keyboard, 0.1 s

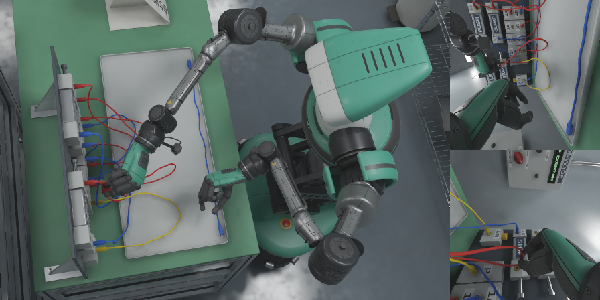R -108 1396 420, -79 49 -36, 19 -36 -91, 1, tips 14 35 124, 16 57 126, 7 45 64, -10 43 57, -22 41 52. L 155 1491 408, -25 57 -78, 97 13 -22, 8, tips 15 -30 124, 15 -63 126, 6 -44 74, -10 -40 66, -21 -39 59. Base. Camera 1592, 12 93 36, 99 -13 0

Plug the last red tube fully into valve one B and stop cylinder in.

R> a3 r1 w1 x1 L> d8 f5 s6 k1 q4 l1
